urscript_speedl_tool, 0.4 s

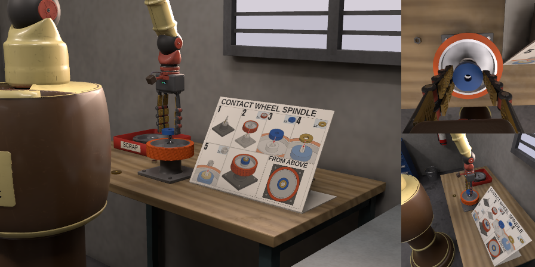R -101 348 1756, 0 100 0, 73 0 -68, 54. Base. Camera 512, 0 21 98, 100 0 0

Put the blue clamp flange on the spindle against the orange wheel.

speedl(in_tool([0.002, 0.000, 0.020, 0.00, 0.00, 0.00]), a=5)
rq_move(169)
set_base([0.000, 0.000, 0.000])
